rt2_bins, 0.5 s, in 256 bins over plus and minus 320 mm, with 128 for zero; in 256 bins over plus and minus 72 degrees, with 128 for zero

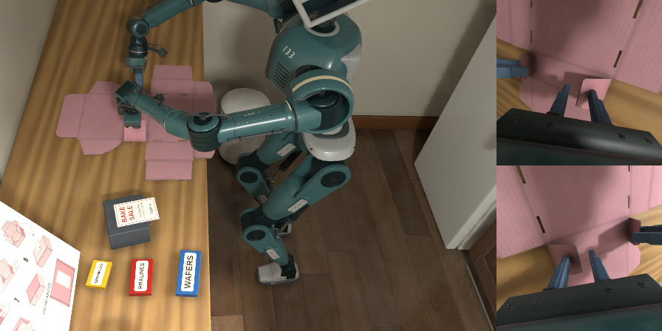R 567 -162 62, 0 40 -92, -1 92 40, 35. L 567 -8 63, 0 -41 -91, 0 91 -41, 35. Base. Camera 391 1154 1227, -12 -64 -76, -99 7 10

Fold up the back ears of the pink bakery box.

0 128 136 113 129 129 128 173 128 120 113 127 128 128 173 128 128 128
